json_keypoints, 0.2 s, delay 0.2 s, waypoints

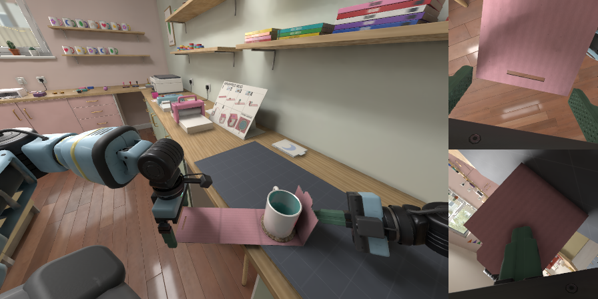R 520 -28 934, -8 93 -36, -51 -35 -79, 0. L 369 279 874, 0 0 -100, -88 -48 0, 110. Base. Camera 214 45 1261, 74 43 -52, 50 -87 0
{"right": {"points": [529.3, -139.6, 976.9, 524.9, -24.6, 941.5, 514.8, -31.6, 925.7]}, "left": {"points": [369.0, 279.6, 994.2, 312.4, 248.2, 874.1, 426.6, 310.2, 874.3]}, "base": [0.0, 0.0, 0.000]}

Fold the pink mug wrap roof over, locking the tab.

{"right": {"points": [529.2, -139.7, 977.3, 524.8, -24.7, 941.9, 514.7, -31.7, 926.1]}, "left": {"points": [368.8, 279.6, 993.8, 312.4, 248.2, 873.6, 426.7, 310.1, 874.1]}}
